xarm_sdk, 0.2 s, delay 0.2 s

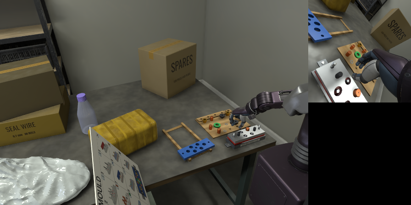R 507 -112 69, 3 1 -100, 88 48 3, 22, tips 13 22 104, 20 56 105, 5 57 105, -8 34 55, -18 33 50. Base. Camera -256 405 741, 84 -14 -52, -20 -98 -7
arm.set_servo_cartesian([506.7, -112.1, 68.8, 178.5, 0.4, 118.4])
arm.set_gripper_position(231)
arm.move_thumb(12.7, 22.0, 104.2)
arm.move_index(19.7, 56.5, 105.2)
arm.move_middle(5.1, 56.7, 105.5)
arm.move_ring(-8.4, 33.6, 55.3)
arm.move_little(-18.1, 33.1, 50.4)
base.move(0.0, 0.0, 0.0)

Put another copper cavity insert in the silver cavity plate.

arm.set_servo_cartesian([519.3, -87.2, 65.1, 179.3, 0.5, 137.0])
arm.set_gripper_position(249)
arm.move_thumb(12.8, 21.4, 104.2)
arm.move_index(19.6, 57.0, 105.2)
arm.move_middle(5.1, 57.7, 105.5)
arm.move_ring(-8.4, 33.5, 55.2)
arm.move_little(-18.0, 33.2, 50.4)
base.move(0.1, 0.0, 0.0)
